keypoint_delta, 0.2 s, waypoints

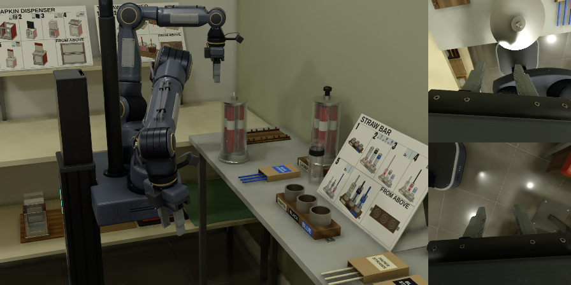R -101 643 1223, 13 98 12, 69 0 -72, 46. L 7 481 2099, 0 100 0, 9 0 -100, 48. Base. Camera 799, 0 33 94, 100 0 0

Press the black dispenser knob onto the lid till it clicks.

R500501499500499500500499500 L500500499500500500500499500 B491461560
